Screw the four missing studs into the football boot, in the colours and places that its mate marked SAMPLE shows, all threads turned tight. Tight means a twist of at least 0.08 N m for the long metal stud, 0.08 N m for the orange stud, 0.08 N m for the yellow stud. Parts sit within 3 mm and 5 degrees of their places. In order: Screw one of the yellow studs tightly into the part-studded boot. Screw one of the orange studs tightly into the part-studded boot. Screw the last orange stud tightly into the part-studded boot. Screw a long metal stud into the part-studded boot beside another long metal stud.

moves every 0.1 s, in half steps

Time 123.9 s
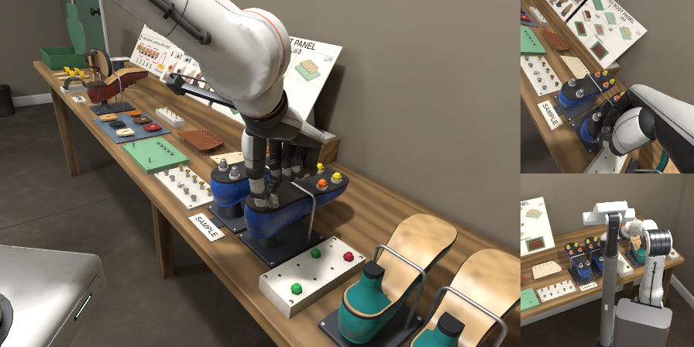C529 R510580377500600500547500588006t522547677i523587679m509562605r486557594l470555584e414467315

R545502486
R532504510
R497502528
R463500530
R455496512
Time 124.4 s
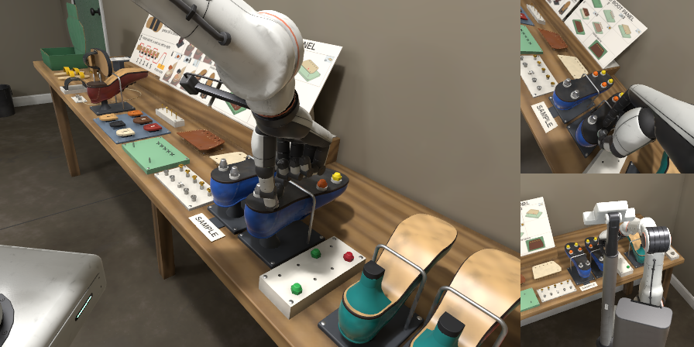C529 R512580380499600500547500588009t518543677i522586678m509562605r486557594l470555584e418467316

R467496484t505504499
R502496468
R534498466t500501500
R543502486
R534504510t499500500
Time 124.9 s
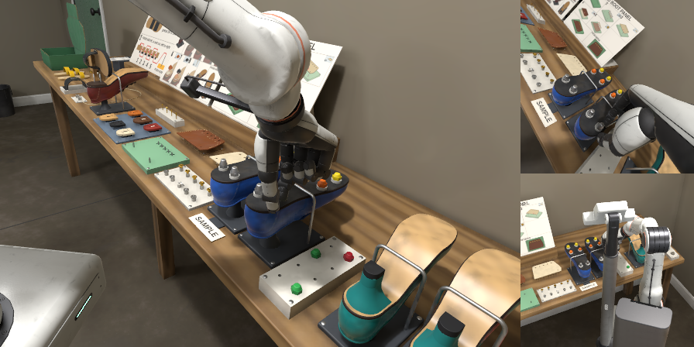C529 R516580376500600500547500588006t521547677i522587679m509562605r486557594l470555584e418467316

R497502530i500497499
R463500530i499500500
R457496516
R476498497t506505500i500501500
R501500484
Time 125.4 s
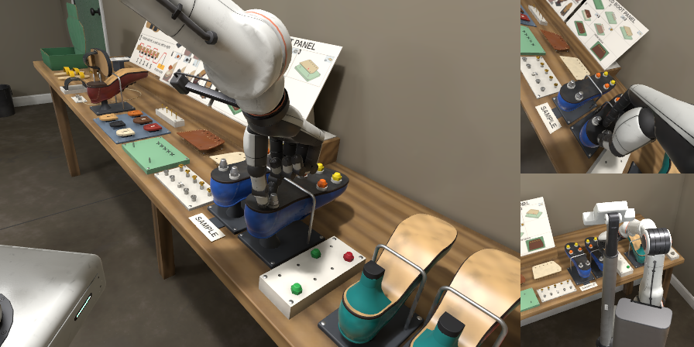C529 R511580379500600500547500588006t521547677i522586678m509562605r486557594l470555584e415467315

R515504481t501501500
R515502489
R508500494
Rt499499500i499501500
hold
R498500498t499501500i499500500
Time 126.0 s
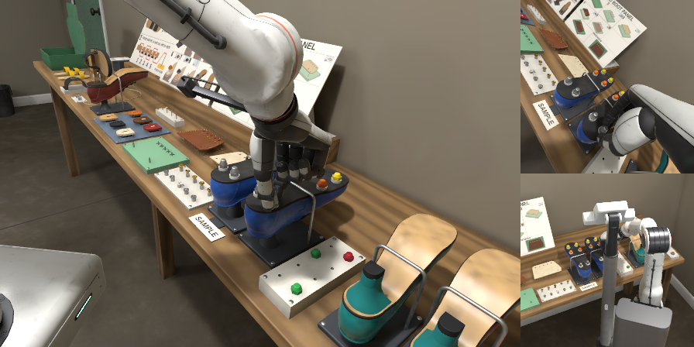C529 R513581378500600500547500588006t522547677i522585678m509562605r486557594l470555584e417467316

Rt500505500i500497501
hold
Rt500505500i500500499
Rt500506498i501494498m500500499r500500499
Rt501514495i502485495m500500496r500500496l500501497
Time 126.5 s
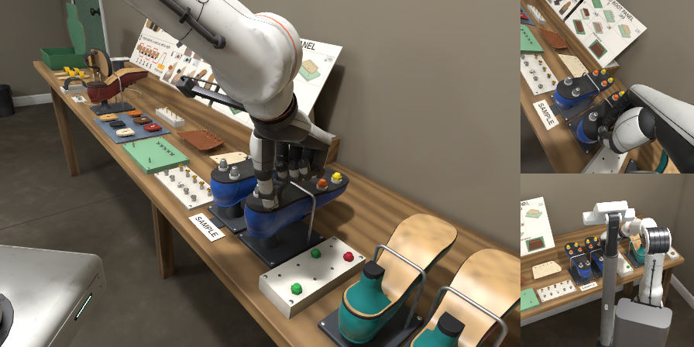C529 R513581378500600500547500588002t521550677i522585678m509562605r486557593l470555584e417467316

Rt502522492i504478492m500499495l501500496
R500500500500512500500i504478491m500500495r500500496l501501496
R498500498500528500500t502522492i504478492m500500495r500500496l501501496
R498500498498536500500m500500496r500500496
R498500498498538500500m500500496r500501496l500501497
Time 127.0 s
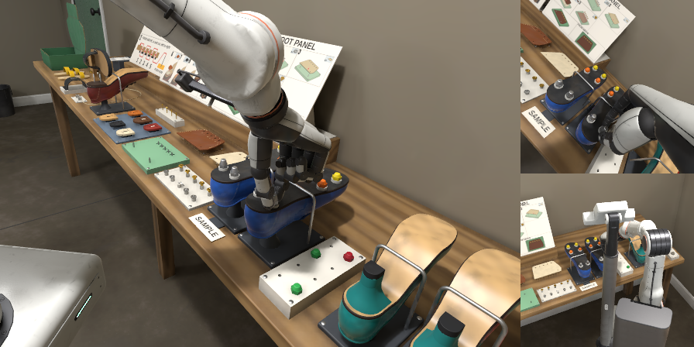C529 R513581378499600500564501577000t520551676i523583678m509562597r486557587l470557578e414467315

R498500498500538498500m500500496r500501496l500501497
R498502498500536498500
R498500498498532498500t505522492m500500496r500501496l500501497
R500500498498528498500t505522493m500500496l500501497
R498502498498528500500
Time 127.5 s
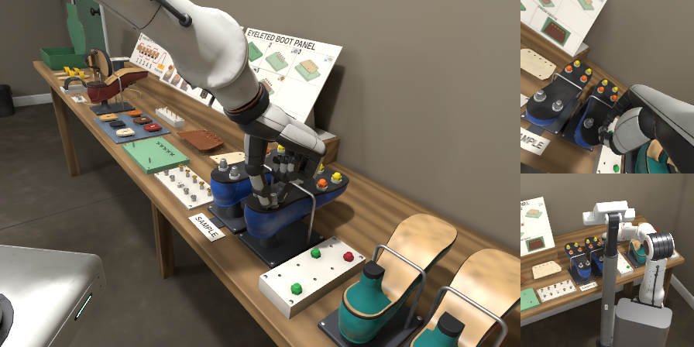C529 R513581378500600500585500553000t520551676i523583678m509562591r486559581l469559573e409467313

R498500498500528500500m500501497r499502498
R498500498500528500500
R498502498498530500500
R500502498498532500500t507522492r500501499
R500502496498536500500
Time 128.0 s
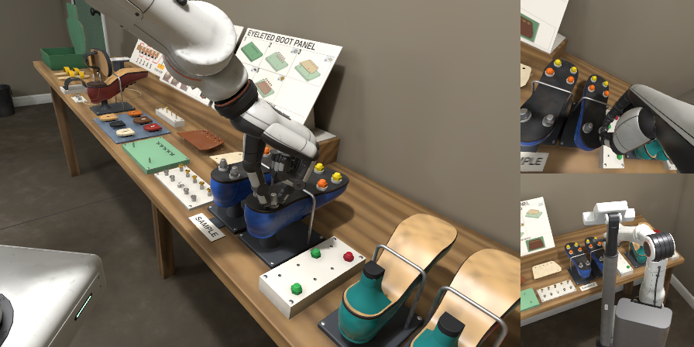C529 R513581378500600501595500531001t518551676i523582678m509563589r486560580l469559573e408467313

R500500496498536500500
R500500496498538500500t509522492m500501500
R500500496498538500500
R498500496498552500500
R498500496498572500500
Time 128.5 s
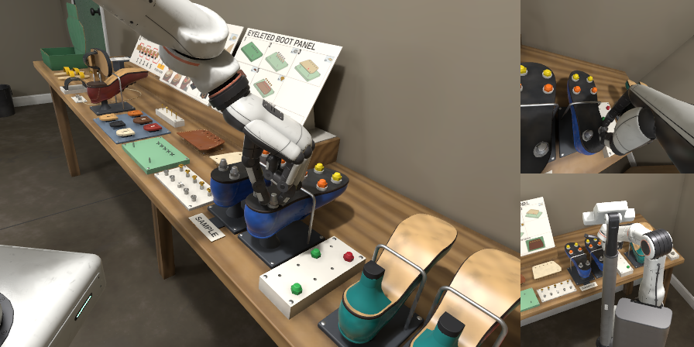C529 R513581378500600501600500494001t518551676i524582678m509564589r486561580l469559572e411467315

R498500498498566500500t510523492i502479492
R498500496498534500500
Rt516523493
hold
Ri503480493
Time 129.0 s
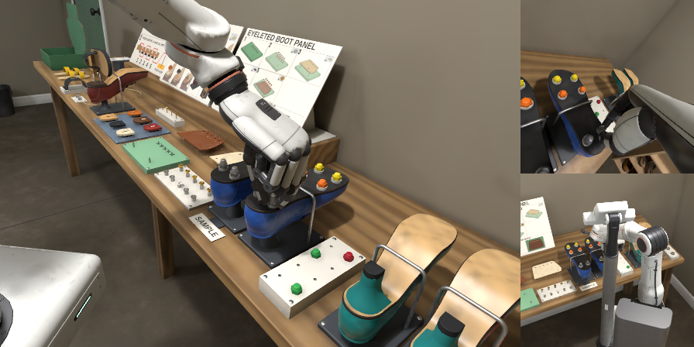C529 R513581377500600500593500464001t520551676i523582678m509564589r486561580l469559572e415467320

R502498504500500500500t505511497i502490497
R502496504t498499500i500500501
R502490504t498499500i500501500
R502480504t499498500i499501500
R502478502t501498500i500501499
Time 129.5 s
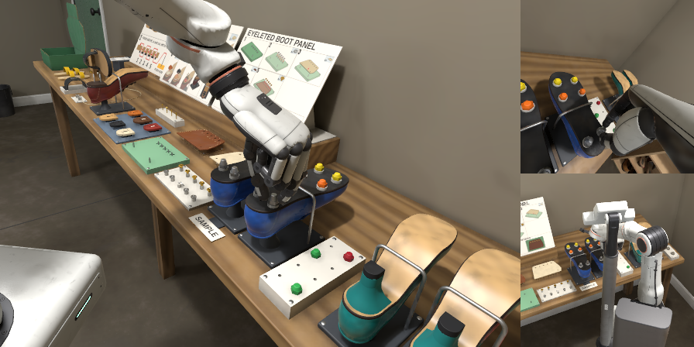C529 R513578378500600500593500464003t518549676i522584678m509564589r486561580l469559572e415467320

Rt501497500m500499502r500499501l500499501
Rt502497500i500502500m500497505r500500505l500499502
R498498498t502498500i499502500m500496508r500498505l501497508
Rt502499500m499500507r500497509l501497506
R498486498t502495500i499506500m499500506r500499506l502497505
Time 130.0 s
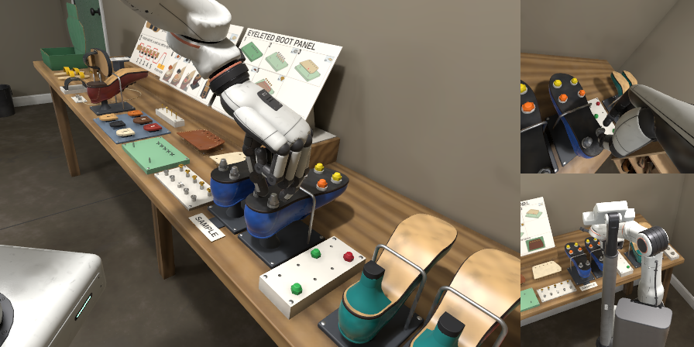C529 R513577378500600500593500464007t520546676i522587678m509561597r486557588l469555579e415467319

R500466498t501490500i499510500r500500505l501499504
R496440494500492500500t501486500i500514500m500500503r500500503
R487422487500476500500m500500503r500500503
R471418477500462500500i500506500m500500503l500500502
R454424462500456502500m500500503r500499502l500501502
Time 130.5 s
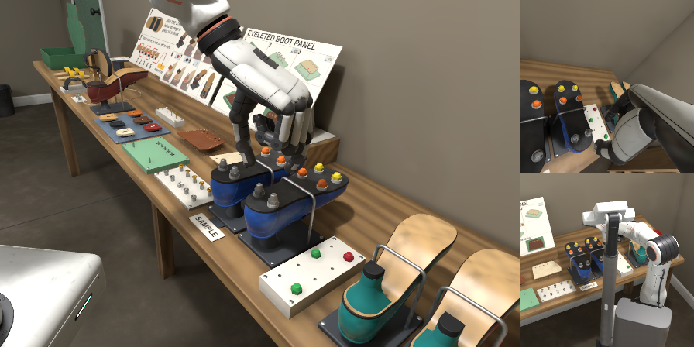C529 R509560374501600500599499484028t521532676i522602678m509561602r486558592l470555583e404467309

R440436451500454502500m500500503
R431448445502454500500
R432460447502458500500
R444468455500466502500
R463478470500476504500
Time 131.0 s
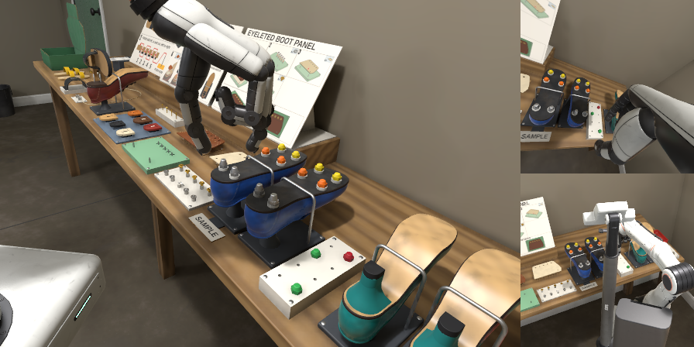C529 R494549362501600500598499519029t521531676i522602678m509561605r486557594l470556585e377475291

R483490485
R498498496500498502500
hold
hold
hold
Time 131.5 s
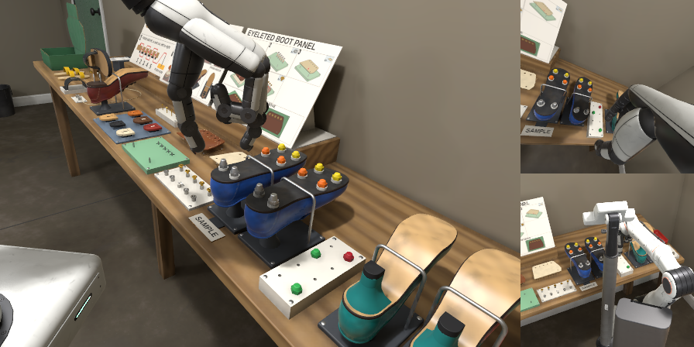C529 R491547361500600500597500524029t521531676i522602678m509561605r486557594l470556585e374476291

hold
hold
hold
hold
hold
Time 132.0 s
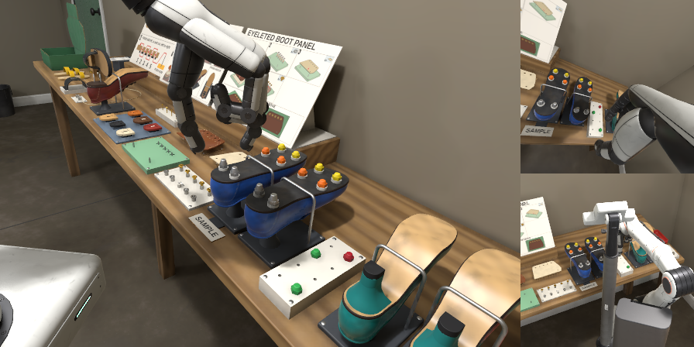C529 R491548361500600500597500524029t521531676i522602678m509561605r486557594l470556585e374476291

hold
hold
hold
hold
hold
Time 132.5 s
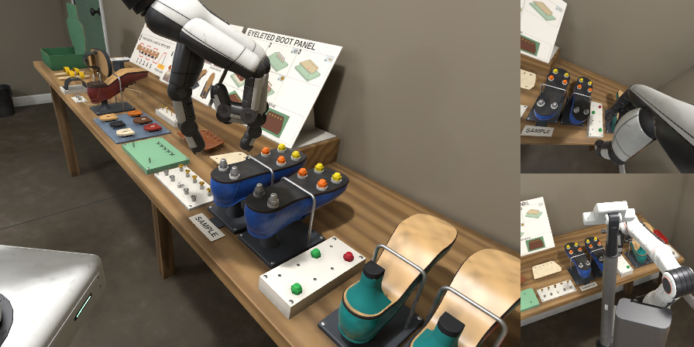C529 R491548361500600500597500524029t521531676i522602678m509561605r486557594l470556585e374476291

done
